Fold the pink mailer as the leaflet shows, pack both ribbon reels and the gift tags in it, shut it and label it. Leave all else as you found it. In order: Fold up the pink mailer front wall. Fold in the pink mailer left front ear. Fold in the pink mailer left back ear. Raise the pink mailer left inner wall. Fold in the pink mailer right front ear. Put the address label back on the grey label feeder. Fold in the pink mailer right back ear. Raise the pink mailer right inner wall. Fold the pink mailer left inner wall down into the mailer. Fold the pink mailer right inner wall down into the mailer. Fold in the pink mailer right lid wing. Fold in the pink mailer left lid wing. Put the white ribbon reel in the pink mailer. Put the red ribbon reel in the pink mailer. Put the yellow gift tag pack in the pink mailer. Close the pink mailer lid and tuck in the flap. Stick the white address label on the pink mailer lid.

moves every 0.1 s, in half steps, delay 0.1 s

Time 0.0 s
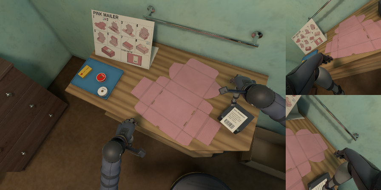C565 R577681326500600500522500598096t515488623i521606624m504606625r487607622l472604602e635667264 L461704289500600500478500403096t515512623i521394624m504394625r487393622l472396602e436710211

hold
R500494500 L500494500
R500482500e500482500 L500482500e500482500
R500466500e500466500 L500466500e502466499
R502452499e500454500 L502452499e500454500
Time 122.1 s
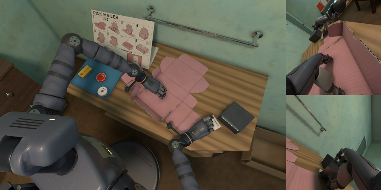C565 R557725307569559541551419530029t516516607i516578608m506544574r490540566l479539560e527703201 L487733357509599511417501555096t516511622i521394624m504394625r487393622l472396602e406632374

hold
hold
hold
Lm500501501
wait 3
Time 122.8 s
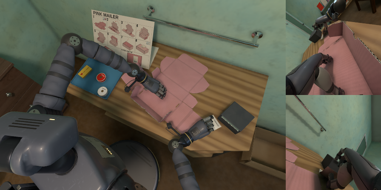C565 R557725307569559541551419530029t516516607i516578608m506544574r490540566l479539560e527703201 L487733357509599511417502555096t516511622i521394624m504394625r487393622l472396602e406633374

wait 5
Lt501497501
hold
hold
hold
hold
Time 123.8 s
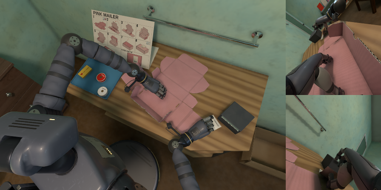C565 R557725307569559541551419530029t516516607i516578608m506544574r490540566l479539560e527703201 L487733357509599511417502555096t516511623i521394624m504394626r487393622l472396602e406633374

Lm500500499
hold
hold
hold
Lm500500501
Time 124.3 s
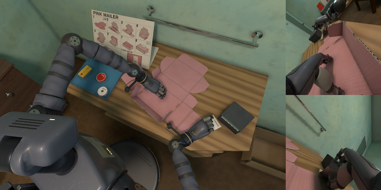C565 R557725307569559541551419530029t516516607i516578608m506544574r490540566l479539560e527703201 L487733357509599511417501555096t516511623i521394624m504394625r487393622l472396602e407632374

hold
Lm500500501
R501500502
hold
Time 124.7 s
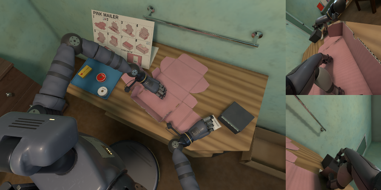C565 R557724307569559541551419530029t516516607i516578608m506544574r490540566l479539560e527703201 L487733357509599511417502555096t516511623i521394624m504394625r487393622l472396602e406633374

hold
Lm500499500
hold
hold
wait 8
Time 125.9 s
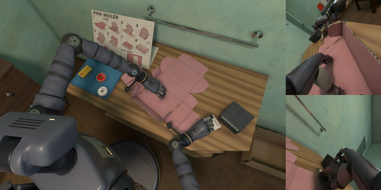C565 R557724307569559541551419530029t516516607i516578608m506544574r490540566l479539560e527703201 L487733357509599511417502555096t516511623i521394624m504394626r487393622l472396602e406633374

hold
Lm500499499
hold
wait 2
Lm500500501
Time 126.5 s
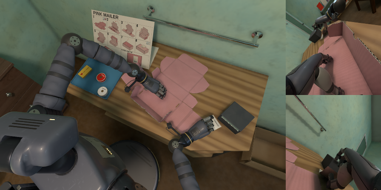C565 R557724307569559541551419530029t516516607i516578608m506544574r490540566l479539560e527703201 L487733357509599511417501555096t516511623i521394624m504393625r487393622l472396602e407632374

Lm500501501
hold
hold
Lt502497500
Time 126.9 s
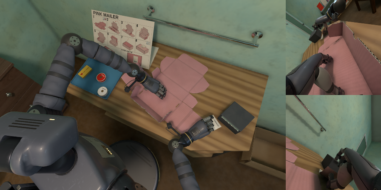C565 R557724307569559541551419530029t516516607i516578608m506544574r490540566l479539560e527703201 L487733357509599511417502555096t516511623i521394624m504393625r487393622l472396602e406632374

Rt500501500i500498500
R500502500t500505500i500495500
R499504498i501495500 Lt502497501
R497504500t501505500i501495500
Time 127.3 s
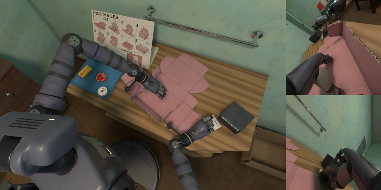C565 R556725307569559542551419530023t516520607i516573608m506544574r490540566l479539560e527703201 L487733357509599511417502555096t516511622i521394624m504393625r487393622l472396602e406632374

R497504500i501495500
R497506500i500495500 Lm500501501
Ri500495500
R497504500t500503500i500495500
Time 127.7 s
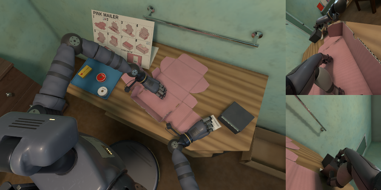C565 R556725306569559541551419530017t517523607i517567608m506544574r490540566l479539560e527703201 L487733357509599511417502555096t516511622i521394624m504393626r487393622l472396602e406633374

R497504500t500504500i501495500
R497506500t500504500i500495500 Lm499501500
R499506498t501504500i501495500
R499504498t501503500i501495500
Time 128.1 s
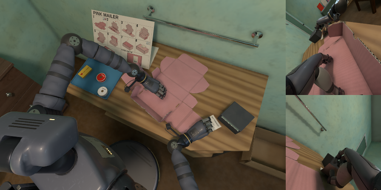C565 R555726306569559541551419530010t517528607i518561608m506544574r490540566l479539560e526703201 L487733357509599511417502555096t516511622i521394624m504394626r487393622l472396602e406633374

R499504498t500504500i500495500
R497504500t500504500i501495500
R497506500t500504500i501495500 Lm500502500
Rt500504499i501495499
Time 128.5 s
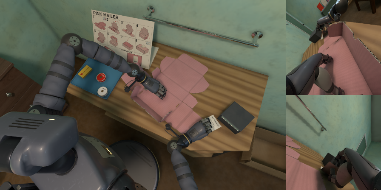C565 R555727306569559541551419530002t518533607i519555608m506544574r490540566l479539560e526704200 L487733357509599511417502555096t516511622i521394624m504394625r487393622l472396602e406633374

R498504501t500504499i500496499
R498504501t500504500i500497500
Rt500503500 Lm500501500
R500502500t500504500
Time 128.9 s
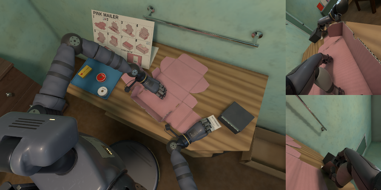C565 R554728306569559541551419530000t518537607i519551608m506544574r490540566l479539560e526704200 L487733357509599511417502555096t516511622i521394624m504394625r487393622l472396602e406632374

Rt500505500
hold
Rt500502498i500496498l500500499
Rt501506495i502491494m500500497r500500497l500500497
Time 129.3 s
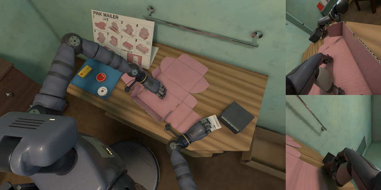C565 R554728305569559541551419530000t517539607i519552609m506544574r490540566l479539560e526704200 L487733357509599511417501555096t516511622i521394624m504394625r487393622l472396602e406632374

Rt502510493i503488492
Rt502512493m500500497r500500497l501500497
Rm500500497r500500497l501501498 Lm501501501
Rm500500497l501501498
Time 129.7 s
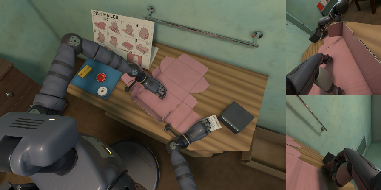C565 R554728305569559541551419530000t518539607i519550608m506544571r490540562l479540556e526704200 L487733357509599511417501555096t516511622i521394624m504394625r487393622l472396602e406632374

Rm500500497r500500497l500500498
Rm500500497l500500498
Rm500500497r500501497l500500498 Lm500501500
R500500500
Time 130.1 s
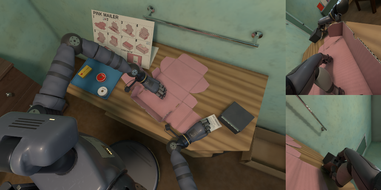C565 R554728305569559541551419530000t518539607i519550608m506544566r490540559l479540554e526704200 L487733357509599511417502555096t516511622i521394624m504394625r487393622l472396602e406633374

Rm500500497r500501498l500501498
hold
hold
Rm500501499r500501499l500501499
hold
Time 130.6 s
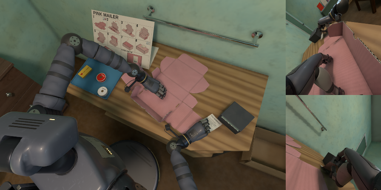C565 R554728305569559541551419530000t518539606i519550608m506545563r490542556l478542551e526704200 L487733357509599511417502555096t516511622i521394624m504394625r487393622l472396602e406632374

hold
Rr499501499
hold
R501500502498500501500
R504494502497502502500
R505486504496504505500
R508484504494502509500
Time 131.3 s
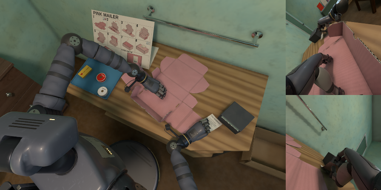C565 R555727305569560540552420530000t518539606i519550608m506545563r490543556l478542551e526704201 L487733357509599511417502555096t516511622i521394624m504394625r487393622l472396602e406632374

R511482505494500512500
R512480504492500513500
R509482506494500512500
R506488505496500508500
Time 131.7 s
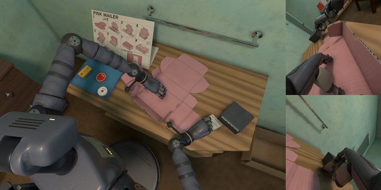C565 R557723306564568536559427534000t518539606i519550608m506545563r490543556l478542551e529701201 L487733357509599511417502555096t516511622i521394624m504394625r487393622l472396602e406632374

Lm500501500
hold
hold
hold
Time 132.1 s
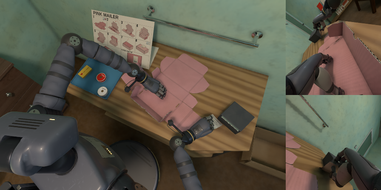C565 R557723307562570536560428535000t518539606i519550608m506545563r490543556l478542551e529701201 L487733357509599511417501555096t516511622i521394624m504394625r487393622l472396602e406632374

hold
hold
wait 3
Lm500501501
hold
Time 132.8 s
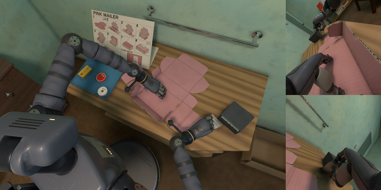C565 R557723307562570536560428535000t518539606i519550608m506545563r490543556l478542551e529701201 L487733357509599511417501555096t516511623i521394624m504394625r487393622l472396602e406632374

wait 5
Lt501497501
hold
hold
hold
hold
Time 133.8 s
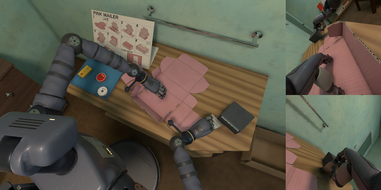C565 R557723307562570536560428535000t518539606i519550608m506545563r490543556l478542551e529701201 L487733357509599511417502555096t516511623i521394624m504394626r487393622l472396602e406633374

hold
Lm500500499
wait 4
Lm500500501
Lt502497500
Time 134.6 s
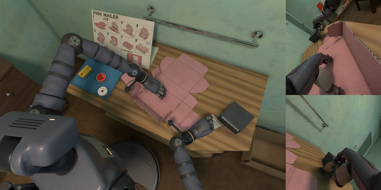C565 R557723307562570536560428535000t518539606i519550608m506545563r490543556l478542551e529701201 L487733357509599511417501555096t516511623i521394624m504394625r487393622l472396602e407632374

hold
hold
hold
Lt502497501
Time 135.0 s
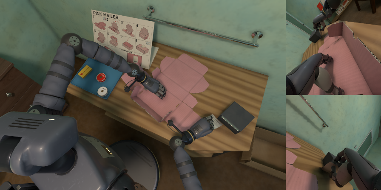C565 R557723307562570536560428535000t518539606i519550608m506545563r490543556l478542551e529701201 L487733357509599511417502555096t516510622i521394624m504393625r487393622l472396602e406632374

hold
hold
hold
hold
hold
hold
hold
Lm500499500
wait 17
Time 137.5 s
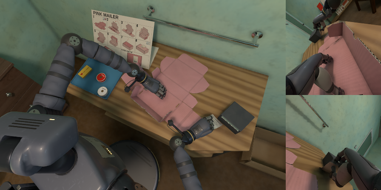C565 R557723307562570536560428535000t518539606i519550608m506545563r490543556l478542551e529701201 L487733357509599511417502555096t516511622i521394624m504394625r487393622l472396602e406632374

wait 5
Lm499499500
Lm499499499
hold
hold
Lm501501501
Lm501501501
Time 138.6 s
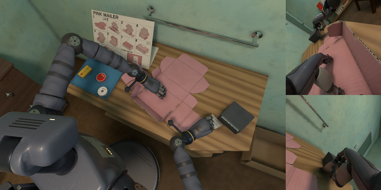C565 R557723307562570536560428535000t518539606i519550608m506545563r490543556l478542551e529701201 L487733357509599511417501555096t516511622i521394624m503393625r487393622l472396602e407632374

hold
Lt501497501
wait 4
Lm501501500
hold
hold
hold
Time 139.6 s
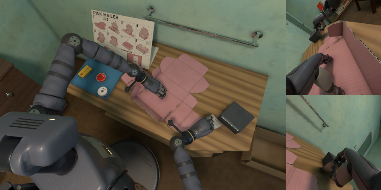C565 R557723307562570536560428535000t518539606i519550608m506545563r490543556l478542551e529701201 L487733357509599511416501555096t516511623i521394624m504393625r487393622l472396602e406632374

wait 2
R494470492
R489436484e516476489
R495422482502500496500e522468487
R507424485504498492500e523466484 Lm500502501
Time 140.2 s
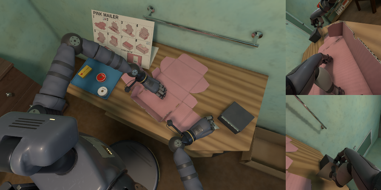C565 R555714304562569536560428535000t518539606i519550608m506545563r490543556l478542551e531699200 L487733357509599511416501555096t516511623i521394624m504393625r487393622l472396602e407632374

R521428488511496485500e520464476
R534436489516494477500
R551454496519492472500
R568474504519492472500
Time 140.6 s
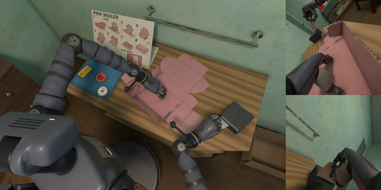C565 R563698302571554545546416528000t518539606i519550608m506545563r490543556l478542551e535689194 L487733357509599511417502555096t516511623i521394624m504394626r487393622l472396602e406633374

R577490509519492472500
R578502511518492470500
R574510512517492471500 Lm500501500
R564508511516492477500
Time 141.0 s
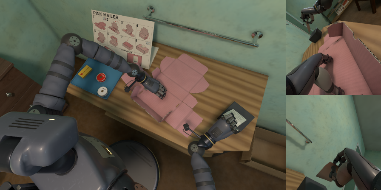C565 R579696304577532555526405519000t518539606i519550608m506545563r490543556l478542551e536689194 L487733357509599511417502555096t516511623i521394624m504394626r487393622l472396602e406633374

R539506507510496486500
hold
R500500500502500499500
hold
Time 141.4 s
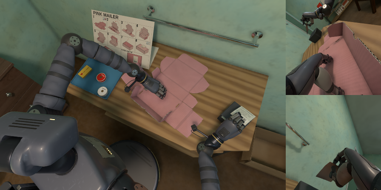C565 R584697305577524558519403515000t518539606i519550608m506545563r490543556l478542551e535690196 L487733357509599511417502555096t516511623i521394624m504394625r487393622l472396602e406632374

hold
hold
hold
hold
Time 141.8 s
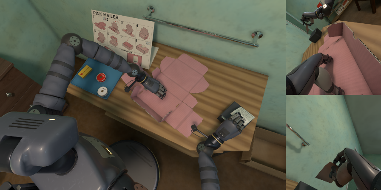C565 R584697305578524558519403514000t518539606i519550608m506545563r490543556l478542551e535690196 L487733357509599511417502555096t516511623i521394624m504394625r487393622l472396602e406632374

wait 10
Lt502497500
hold
hold
Lt502497501
hold
Lm500502500
hold
hold
hold
hold
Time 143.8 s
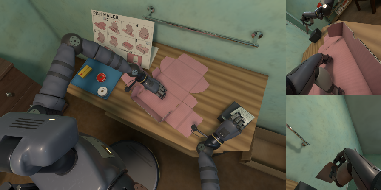C565 R584697305578524558519403514000t518539606i519550608m506545563r490543556l478542551e535690196 L487733357509599511417501555096t516511623i521394624m504394625r487393622l472396602e406632374

hold
hold
hold
Lm500501501
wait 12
Lm500500499
hold
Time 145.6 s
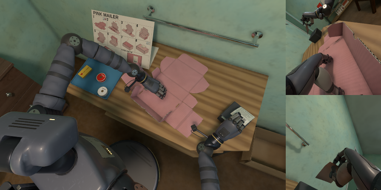C565 R584697305578524558519403514000t518539606i519550608m506545563r490543556l478542551e535690196 L487733357509599511417502555096t516511623i521394624m504394625r487393622l472396602e406633374

hold
hold
Lm500500501
hold
hold
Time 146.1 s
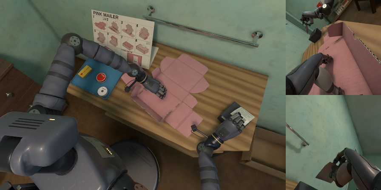C565 R584697305578524558519403514000t518539606i519550608m506545563r490543556l478542551e535690196 L487733357509599511417501555096t516511623i521394624m504394625r487393622l472396602e407632374

hold
Lm500499500
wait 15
Lm499498500
hold
hold
hold
R494522509t503514491i503488492
R488542514498500501500t503517489i503486490e494518516 Lm501500500
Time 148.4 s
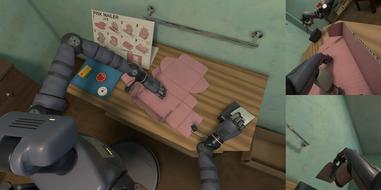C565 R584697305578524558519403514000t518539606i519550608m506545563r490543556l478542551e535690196 L487733357509599511417501555096t516510623i521394624m503393625r487393622l472396602e406632374

R487550506496500505500i503485489
R491542497494500509500t504518489 Lm501501500
R487542492491500511500
R487540492491500511500
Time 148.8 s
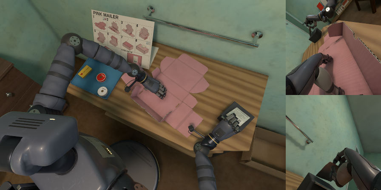C565 R581707306576529557524404517000t518539607i520550608m506545563r490543556l478542551e534693197 L487733357509599511417501555096t516511623i521394624m504393625r487393622l472396602e407632374

R487538492491500511500
R490534492491500511500 Lm500502500
R491530494492500510500
R494528495494500509500t502513491i502488491
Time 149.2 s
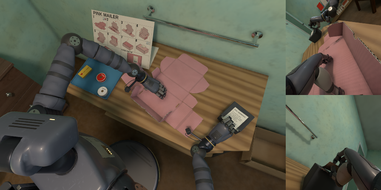C565 R579715304574539555531408524000t518539607i520550608m506545563r490543556l478542551e533694195 L487733357509599511417501555096t516511623i521394624m504393625r487393622l472396602e407632374

R496518498t501505497i501496497
Rt500499500i500500501
Rt500497500i500501500
Rt500496500i500502501 Lm500501501
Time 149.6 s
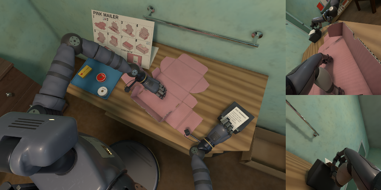C565 R578718303572542555534409525000t518538607i520552609m506545563r490543556l478542551e532694195 L487733357509599511417501555096t516510623i521394624m504394625r487393622l472396602e407632374

R501502502t500496500i499504500
Rt499489500i498513500m500499505r500500503l501498503
Rt498484500i497516499m500500506r500499503l500499503
Rt498484499i498512499m500500506r500498507l500499504
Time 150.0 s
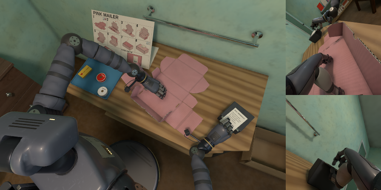C565 R578718304572542555534409525008t518530607i518561609m506544566r490542557l478541553e532694195 L487733357509599511417502555096t516511623i521394624m504394626r487393622l472396602e406633374

Rt499488498m500500505r500499503
Rm500499504r500500502 Lm501500500
R501502502m500499504r500500502l501498503 Lm500499500
R501504502t500499499
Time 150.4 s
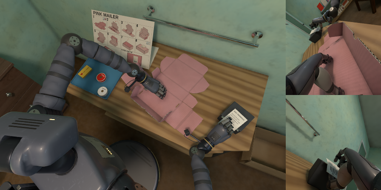C565 R578718303572542555534409525025t516516607i517570608m506544572r490541562l478540556e532694195 L487733357509599511417502555096t516511623i521394624m504394626r487393622l472396602e406633374

R501504502t501500499r500500502l501499503
R500504500t501501499r500500502
R500504500498500501500t501502499r500500502
R500504500498500504500t501502499
